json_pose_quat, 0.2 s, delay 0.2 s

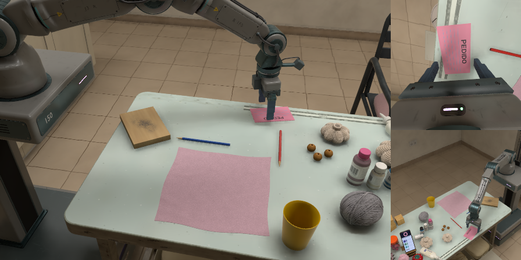R 719 237 31, 6 2 -100, 30 -95 0, 88. Camera 692 -731 673, -16 77 -61, 98 20 0
{"arm": {"position": [0.719, 0.237, 0.031], "rotation": [0.006, -0.988, -0.152, -0.030], "gripper": 0.088}}

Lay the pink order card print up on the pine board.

{"arm": {"position": [0.741, 0.242, 0.027], "rotation": [0.008, -0.989, -0.146, -0.032]}}
